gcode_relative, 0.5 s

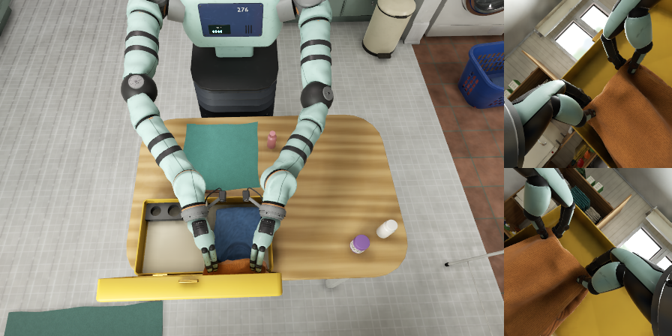R 799 -46 180, 63 15 -76, 73 21 65, 0, tips 19 37 102, 17 51 105, 4 47 105. L 799 61 180, 64 -14 -76, -73 21 -65, 1, tips 12 -39 101, 18 -52 105, 5 -52 106. Base. Camera 951 42 981, -46 1 -89, 2 100 1

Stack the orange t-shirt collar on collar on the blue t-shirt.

T1 G91 G1 X-6.6 Y1.5 Z-17.8
T2 G91 G1 X-7.4 Y1.5 Z-16.6 A0.0 B0.0 C0.0 S0.0
